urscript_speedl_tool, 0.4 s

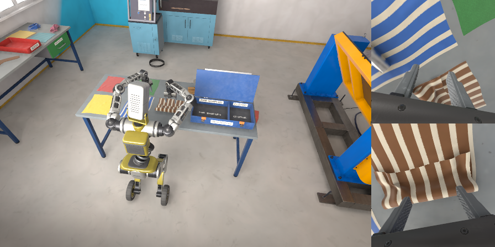R -109 1281 1474, 1 100 0, 99 -1 -15, 80. L -330 1264 1589, 12 99 -3, 80 -8 60, 50. Base. Camera 1386, 2 73 68, 100 -2 0

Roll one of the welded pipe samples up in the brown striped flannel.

speedl(in_tool([-0.032, -0.058, -0.002, 0.00, 0.00, 0.00]), a=5) # right
rq_move(69) # right
speedl(in_tool([0.039, -0.027, -0.009, -0.09, -0.08, -0.41]), a=5) # left
rq_move(139) # left
set_base([0.000, 0.000, 0.000])
